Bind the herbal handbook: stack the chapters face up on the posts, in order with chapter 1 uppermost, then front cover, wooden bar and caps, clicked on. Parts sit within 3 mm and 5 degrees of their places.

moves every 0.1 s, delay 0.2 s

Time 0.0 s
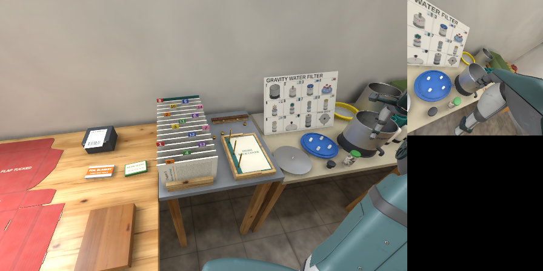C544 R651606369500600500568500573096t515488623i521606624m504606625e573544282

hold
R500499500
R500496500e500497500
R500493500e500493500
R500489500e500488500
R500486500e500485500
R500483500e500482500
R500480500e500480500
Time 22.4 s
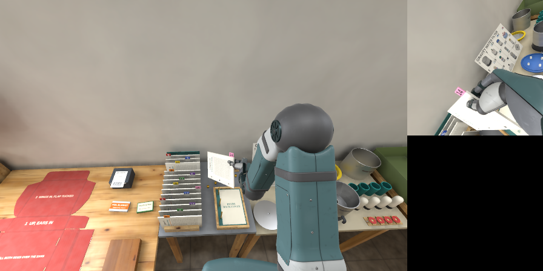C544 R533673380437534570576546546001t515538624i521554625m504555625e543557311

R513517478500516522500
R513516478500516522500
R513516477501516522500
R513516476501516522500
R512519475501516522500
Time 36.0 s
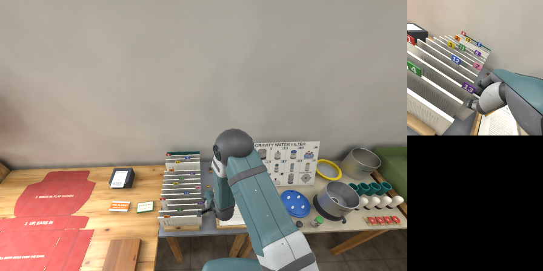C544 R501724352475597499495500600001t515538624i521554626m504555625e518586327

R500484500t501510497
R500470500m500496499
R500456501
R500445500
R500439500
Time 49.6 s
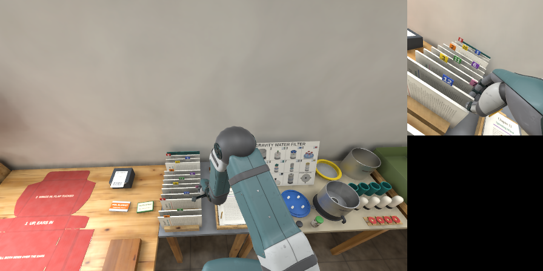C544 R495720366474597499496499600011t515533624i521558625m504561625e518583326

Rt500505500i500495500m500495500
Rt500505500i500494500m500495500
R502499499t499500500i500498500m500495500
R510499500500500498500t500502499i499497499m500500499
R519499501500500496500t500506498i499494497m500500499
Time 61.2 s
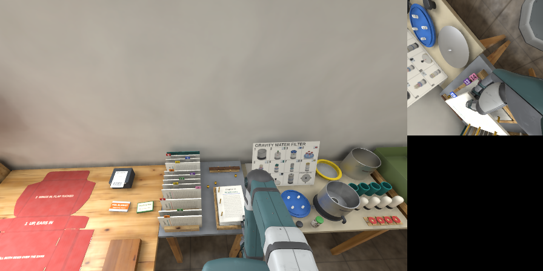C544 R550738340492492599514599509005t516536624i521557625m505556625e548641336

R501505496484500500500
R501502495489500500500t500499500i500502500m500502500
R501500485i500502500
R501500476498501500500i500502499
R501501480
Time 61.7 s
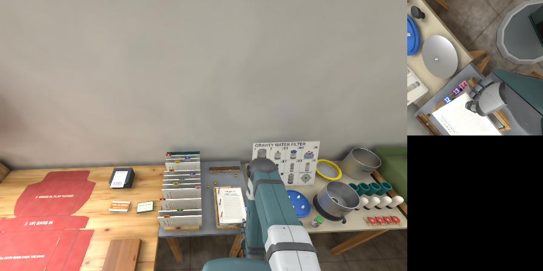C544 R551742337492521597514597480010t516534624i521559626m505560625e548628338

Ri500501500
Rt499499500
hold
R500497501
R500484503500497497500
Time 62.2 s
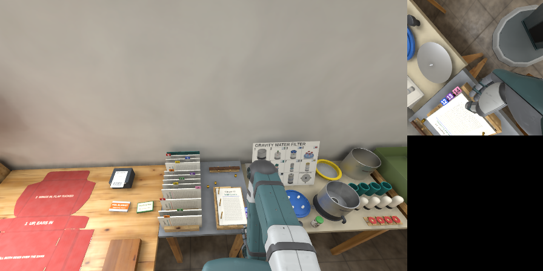C544 R551743330493523597513597478012t516533624i521561625m505561625e549632338

R500468507500493494500
R500454509500490490500
R500448511499487488500
R497455516499483486500
R492466522500480484500
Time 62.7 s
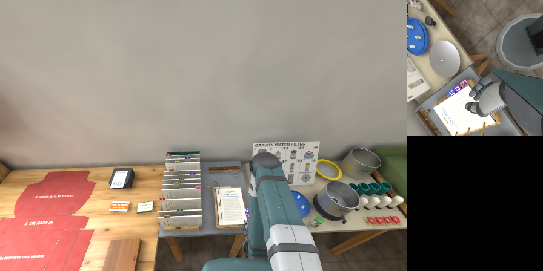C544 R551731332486524596523595479013t515533624i521561625m505561625e550619339

R487480529500476483500
R483488535500474482500
R481490538500473481500
R480489538500473481500
R479487536500473481500
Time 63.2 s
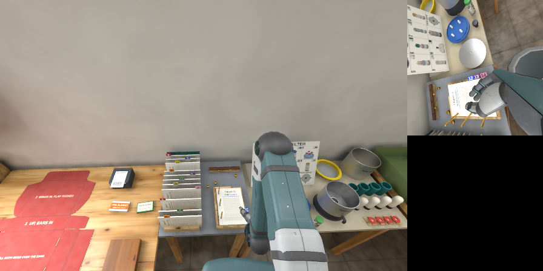C544 R545716344461533586554584492013t515533624i521561625m505561625e548595336

R478484534500473481500
R478482533500473481500
R478480531501473481500
R477477530501473481500
R476475528501473481500
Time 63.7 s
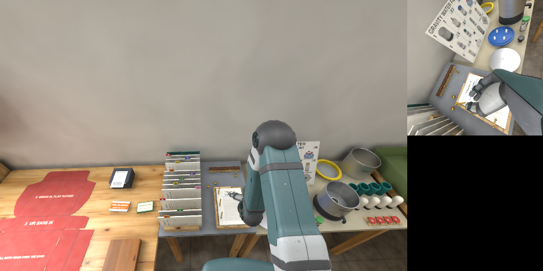C544 R533710361439551561575561524013t515533624i521561625m505561625e542580329

R476475526501473481500
R476476523502473482500
R474484522503473482500
R472493520503472482500
R471504519503472482500
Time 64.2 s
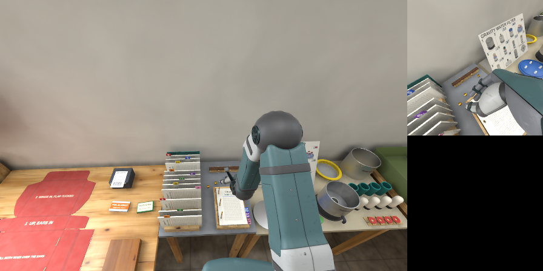C544 R522699374437571532571535561013t515533624i521561625m505561625e538567321

R470512517503472482500
R469516516503472483500
R468516514504472483500
R469516513505473483500
R470516512505473484500
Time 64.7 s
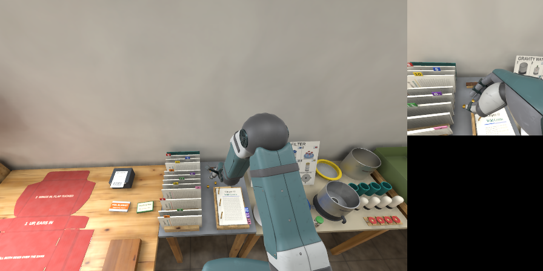C544 R508702383453588508540513591013t515533624i521561625m505561625e531570322

R474514510504477486500
R479511507503482489500
R488505504502489494500
R495502501
hold
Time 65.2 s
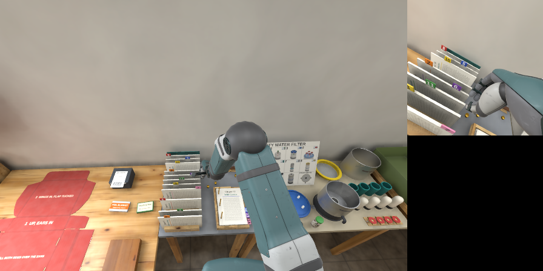C544 R495709388476597499500501600013t515533624i521561625m505561625e523579325

hold
R500512499
R500524499
R500527499500500500500
R500518500
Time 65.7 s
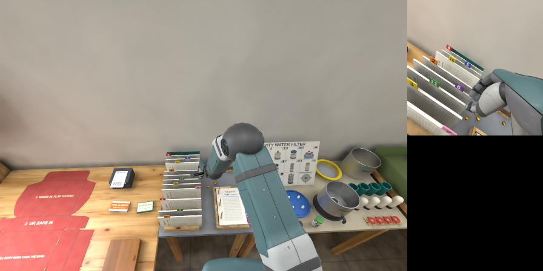C544 R494711389478598499496500600013t515533624i521561625m505561625e522581326

R500509499
hold
hold
Rt500505500i500495500m499495500
hold
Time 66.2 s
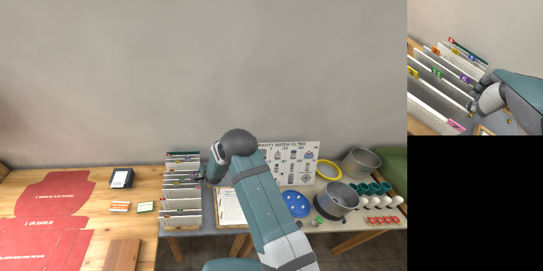C544 R494720388478598499496500600013t515533624i521561625m505561625e521587329

Rt500505500i500495500m500495500
Rt500505500i500495500m500494500
Rt500504500i500495500m500494500
Rt500501499i500498499m500499499
Rt500505498i500496498m500500499
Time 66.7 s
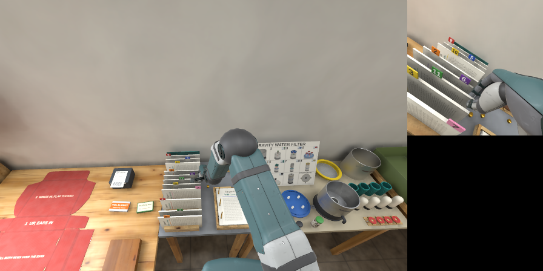C544 R494719388478598499496500600001t515538625i521556626m504554626e521587329

Rt501509496i499495497m500500498
R502500500t501511496i499494497
R510499500500500499500i499493498
R519499501500500497500t501508497i500492497m500499500
R524499501500500496500
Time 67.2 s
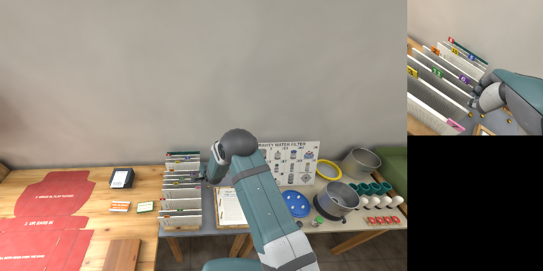C544 R494720388478598499496500600000t515540624i521556625m504552624e521587329

R523499501500500496500t501506498i500494498
R514499501t500502500i499498500
R506500501t500499500i499502500m500502500
Rt500497500i499504500m500504500
Rt500497500i500504500m500505500
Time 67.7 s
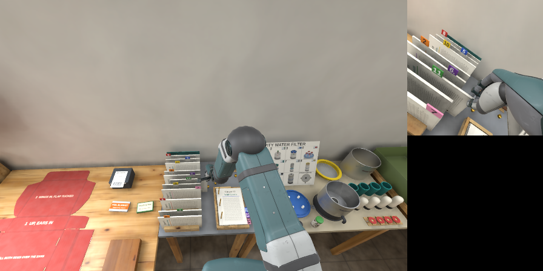C544 R503719389483599499496500600000t515539624i521556626m504551624e526586329

hold
Rt500498500m500504501
Rt500498500m500504501
R496504499500500501500t500498500m500503501
R487513499500500502500m500502501
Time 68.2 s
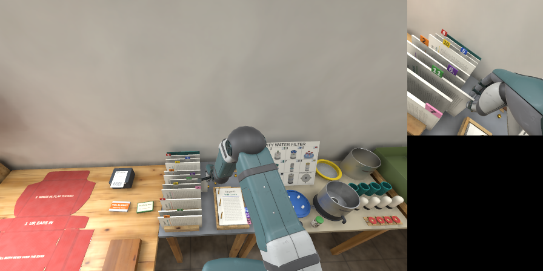C544 R504719389483599499496500600008t515536624i521560626m504557624e526586330

R484516499500500502500t500504501i500494500m500496501
R490510500t500504500
Rt500505500i500493499m500495500
R500500499t500506500i500494500m500494500
R500495499t500503499i500497499m500499499
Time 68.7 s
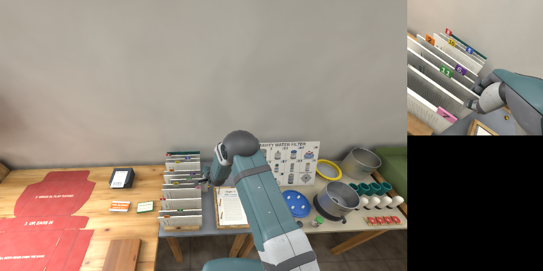C544 R499724388481598499496500600003t515537625i521555626m504556626e523591330

R500484500500500500500t501507497i500495498m500499498
R500470501t501512496i499493497m501498498
R500455501t501511496
R500445500t501511496i499492497m500497499
R500439500
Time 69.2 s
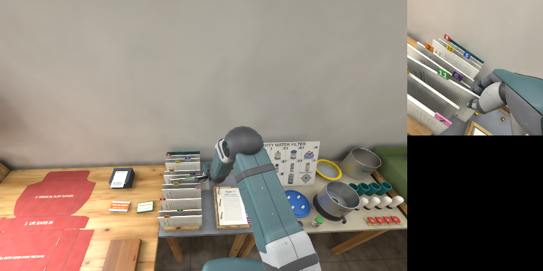C544 R499716388481598499496500600001t515538624i521554626m504555625e524585328

R501436500
R505436500500500499500
R513441499500500498500
R524449500500501497500
R531460500500504498500
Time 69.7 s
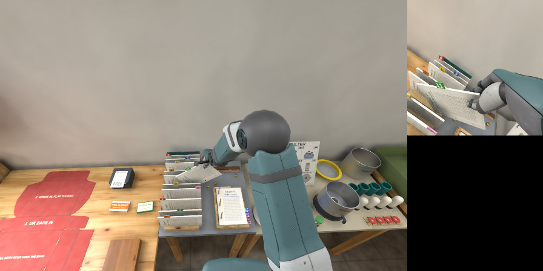C544 R501685389482598500496500600001t515539624i521554626m504555625e528563315

R531474500501508502500
R525487498501513507500
R517498497502517512500
R512503496503520515500
R512505495503521517500
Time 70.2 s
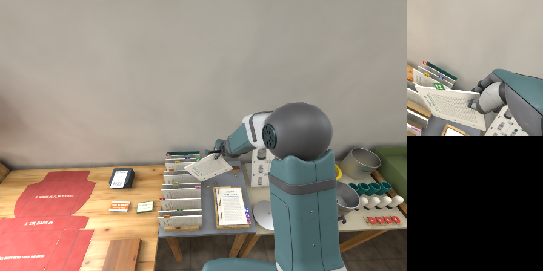C544 R514670388478597504510499600001t515539624i521554626m504555625e536551304

R512503494503521517500
R512502493504520518500
R512501492504520518500
R513500491504519518500
R513499491504519519500
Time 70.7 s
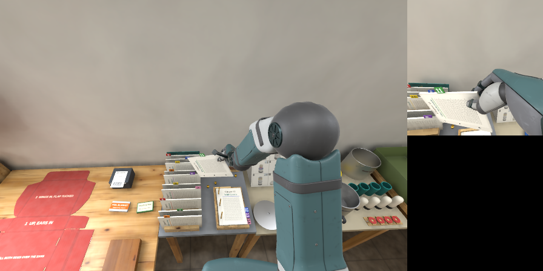C544 R519671386454586522544501590001t515539624i521554626m504555625e539551304

R513498490504519519500
R514497489504518520500
R514495489504518520500
R514497488504517520500
R514500488504517520500
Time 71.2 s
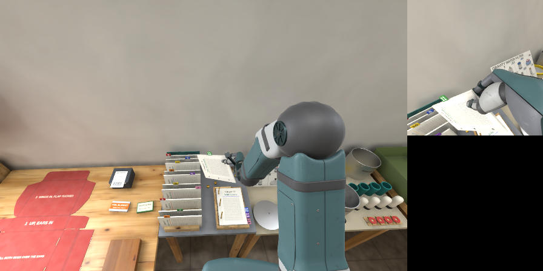C544 R525670382439565545569515571001t515539624i521554626m504555625e541551305

R514505488503517521500
R513512489501517521500
R512517489500516522500
R512518488500516522500
R513518486500516522500
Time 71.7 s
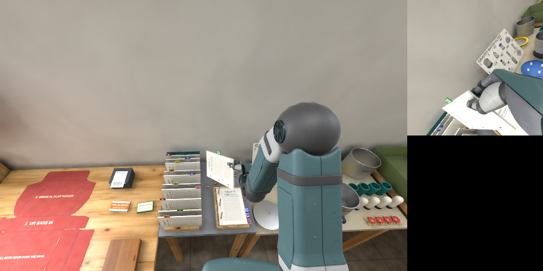C544 R531671377436540566577540550001t515538624i521554626m504555625e543554308

R513518485500516522500
R513517484500516522500
R513517483501516522500
R513517482501516522500
R513517481501516522500
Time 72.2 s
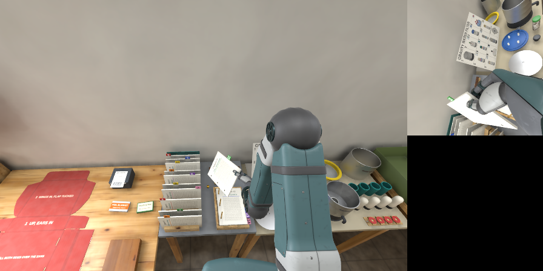C544 R538679370447517583567568529001t515538624i521553626m504555625e544564318

R512519480501516522500
R511525479502515522500
R510533478502515523500
R510539476503515523500
R509541473503514522500
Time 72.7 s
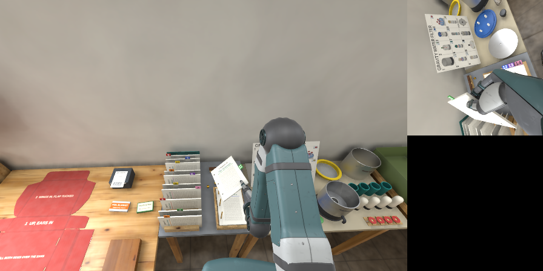C544 R545689361469498595542589516001t514538624i521553626m504555625e546578329

R507540470504512519500
R505535472504508514500
R503529477504505509500
R502520485503503504500
hold
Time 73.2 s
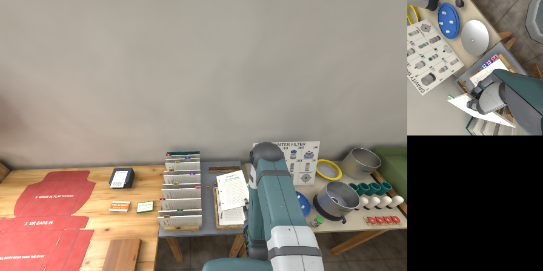C544 R550709346492485598513598516001t514538624i521553625m504555625e548615339

R500502498
hold
hold
hold
R499500502495500501500
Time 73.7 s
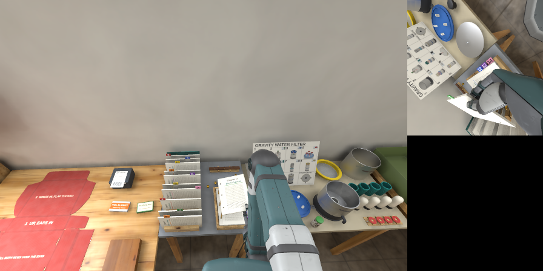C544 R550712344493484598512598517001t514538624i521553625m504555625e548620339

R498501503491499501500
R498501502493499500500
hold
Rt503512497
hold
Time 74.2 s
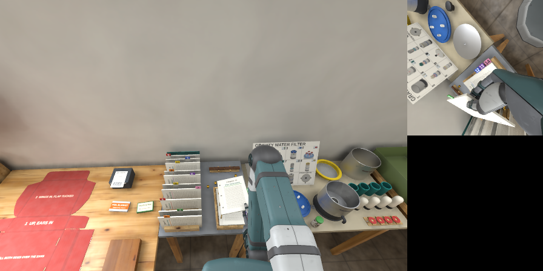C544 R550713345492492599512599509001t514538624i521553625m504556625e547614339

R500500500
R500505499500500501500
R500509498499500501500
R498509497
R497505497500499500500
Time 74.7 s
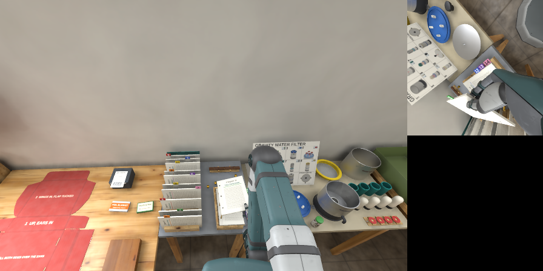C544 R550714345493493599512599508001t514538625i521553625m504556625e547614339

R496504496500498500500
R496504497
R498503500
R500502502501500500500
R502506501503500500500
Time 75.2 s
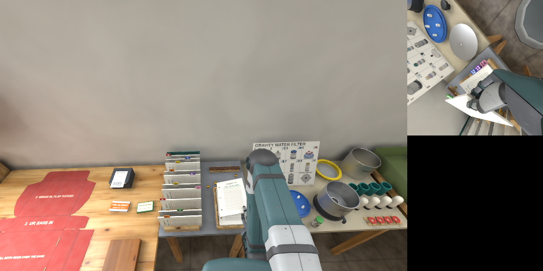C544 R548717343491493599512599508001t514538625i521553625m504556625e546618339

R502512499504500500500
R502515498505500500500
R502515499506501500500t504512496i500494498
R502516499506501500500
R502515499505500500500
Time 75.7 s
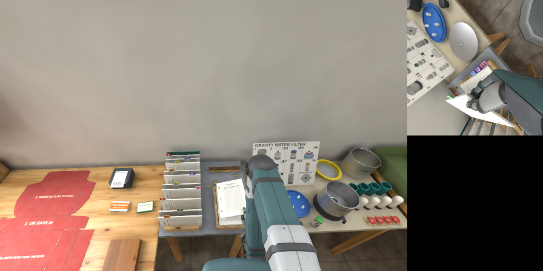C544 R549722344491488599512598513001t515538625i521553626m504555625e547626339

R502509499
R501503499501500500500i499492497
hold
hold
R501506500
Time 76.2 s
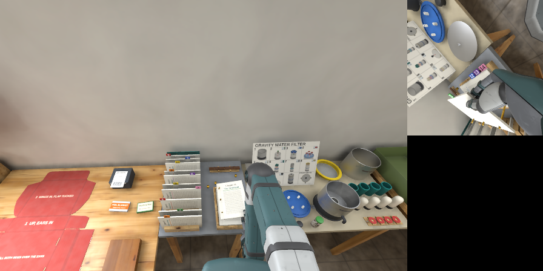C544 R550726343492482598513597519001t516538625i522554626m504555625e548635338

R501512500
R500515499
R500514500
R500515500
R501514499t501509497i499494498m500498500
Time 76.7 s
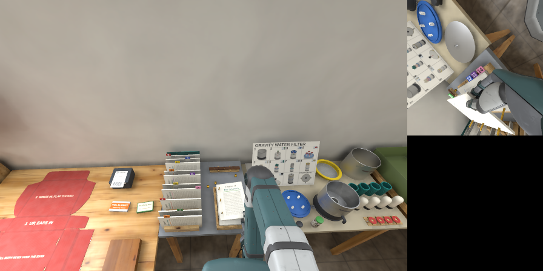C544 R550731343492482598513597519001t516538625i522554626m504555625e547638337

R501510495496500500500t500503499i500498499m500499500
R501505491492500500500t500499500i500501500m500501500
R500506489486500500500t500497500i500504500m500504500
R500507489482500500500t501496500i500504500m500505500
R500509492480500500500
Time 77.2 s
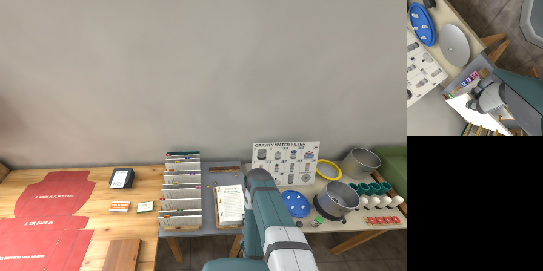C544 R550737341492489599513599511004t515536625i522555626m504555625e548641336

R500510494481500501500m500502500
R501508496484500501500
R501504495489500500500t500499500i500503500m500505501
R501500486494500500500i499503499
R501497476t499500500
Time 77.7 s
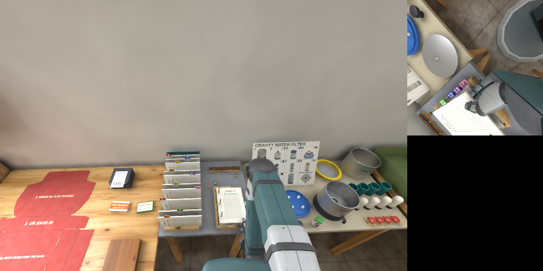C544 R550742337492520598512597481011t516533625i522559626m504558625e548630338

R501497480
Ri500499500m500499500
hold
hold
R501484503500497497500
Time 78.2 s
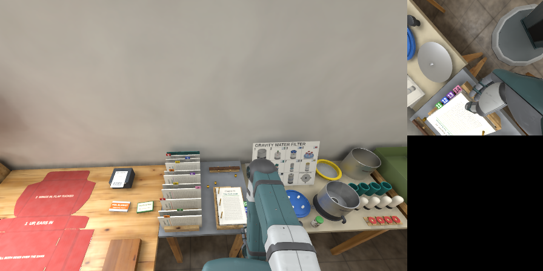C544 R550741330493523597512597478014t515532625i521562625m504561626e548630338

R501467507500493493500
R501454511500489489500
R500451513499485486500
R496460520499482484500
R492474529500479483500
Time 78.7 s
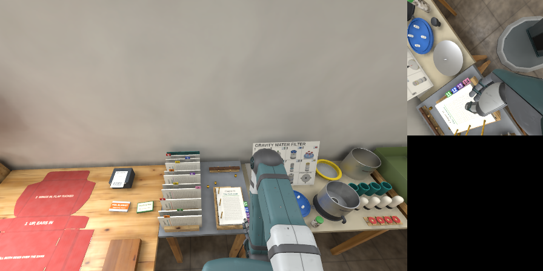C544 R550728333484525596525595480013t515533625i521561625m504561626e550618339

R487486539500476482500
R483493545499474481500
R481494548499473481500
R480492547500473481500
R479488546500473481500
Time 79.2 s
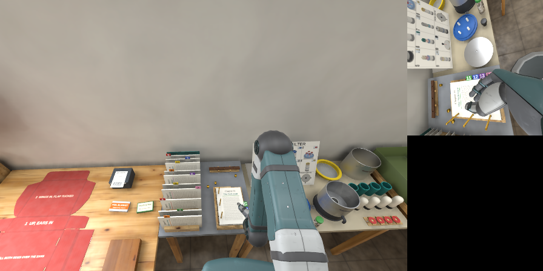C544 R544718350457536583559581496013t515533625i521561625m504561626e548595335

R478485545500473481500
R477480544501473481500
R476477542501473481500
R476474540501472481500
R475471539501472481500
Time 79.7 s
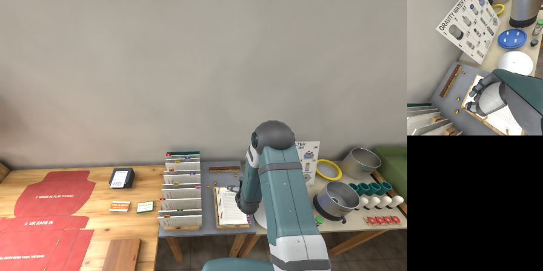C544 R532711373438553557576557530013t515533625i521561625m504561626e542582330

R475470537501473481500
R475472535502473482500
R474483533502473482500
R472494534502473482500
R470506534503473482500
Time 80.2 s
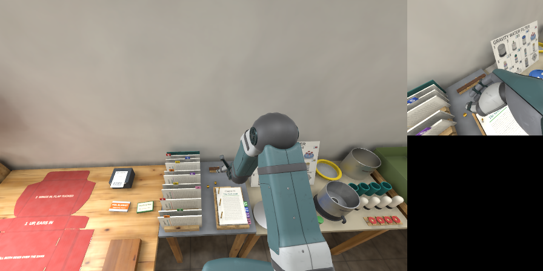C544 R519698391439574528568531566013t515533625i521561625m504561626e538571323

R470513534503473483500
R469516532503473482500
R470516530504473482500
R470516528504473483500
R470515526504474483500
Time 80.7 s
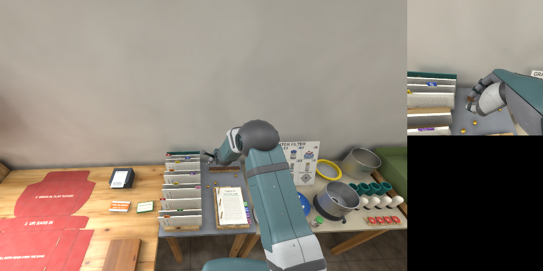C544 R503704408460591504531509595013t515533625i521561625m504561626e530582328

R473512521504477485500
R479510515504481488500
R488505508503489493500
hold
hold
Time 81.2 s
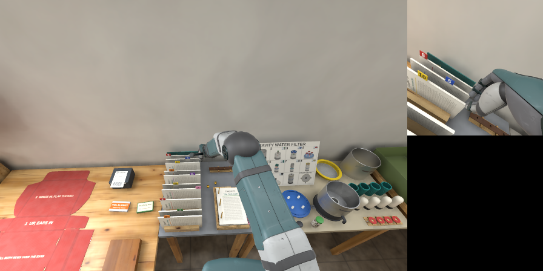C544 R493710417481598499497501600013t515533625i521561625m504561626e524593332

hold
R500513499
R500525498
R500527498
R500518500500500500500
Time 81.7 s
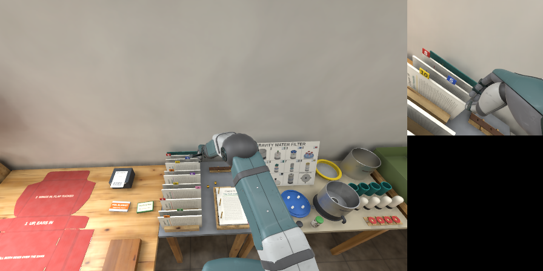C544 R492713417482598499496500600013t515533625i521561625m504561626e523595332

R501509500
hold
hold
Rt500507500i500495500m500494500
hold
Rt500507500i500495500m500494500
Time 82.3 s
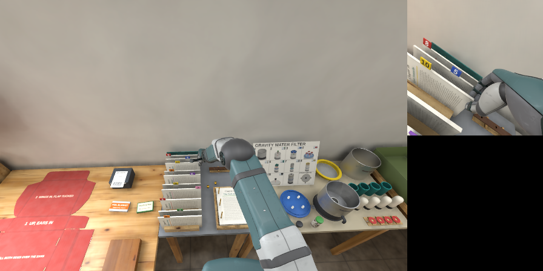C544 R493720417482598499496500600012t515533625i521561625m504560626e523602334

Rt500506499i500495500m500494499
Rt500504499i500499500m500499500
Rt500507497i500496498m500499499
Rt501511496i499494497m501499499
Rt501511496i499492496
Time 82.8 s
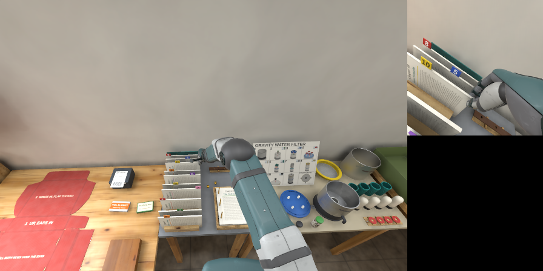C544 R493720417482598499496500600000t515539625i521556626m504552625e523601334

R501500500m500498499
R509499500500500499500
R519499501500500498500
R524498501500500497500
R523499501500500497500t501507498i500494498
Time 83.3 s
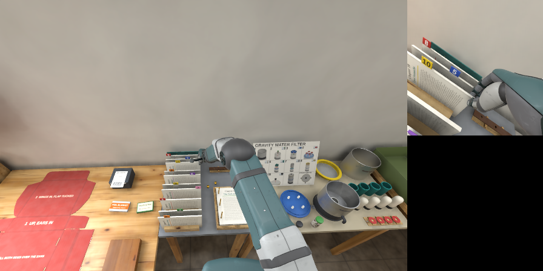C544 R494720417482598499496500600000t515541624i521557625m504551624e524601334

R515500501t500502499i500498499
Rt500499500i500501500m500501500
Rt500497500i500503500m500504500
Rt500495500i500505500m500506500
hold
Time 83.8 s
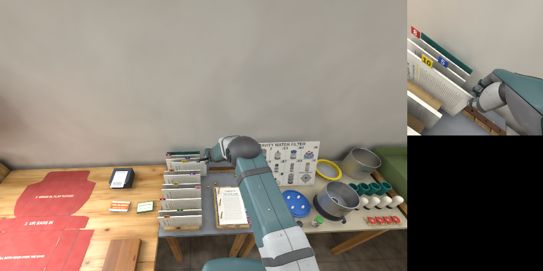C544 R503720418486599499496500600000t515540624i521558625m504551624e528600335

Rt500496500i500501500m500505501
Rt500497500i500498500m500504501
hold
R496504499i500499500
R487513499500500502500
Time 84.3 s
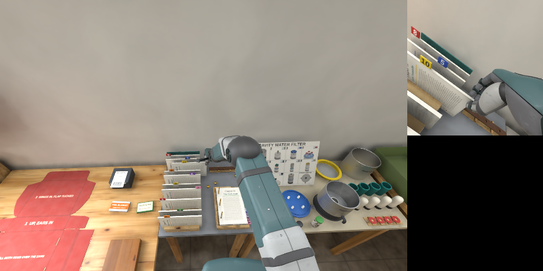C544 R503720418486599499496500600010t515535624i521561625m504558624e528600335

R483516499t500505500i500496500m500496500
R489510500
R497503500i500496500m500496500
Rt500504500i500495500m500496500
Rt500499500m500501500
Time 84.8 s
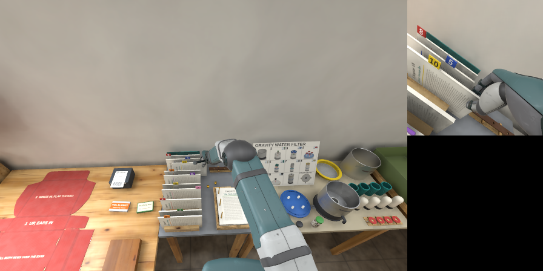C544 R498724417484599499496500600005t515537624i521557625m504557625e525605335

R499500500500500500500t500501500i500499500m501500500
Rt501506498i500498499m500499499
Rt501511497i500496498m500497499
Rt501512496i499494497m500496498
Rt501510496
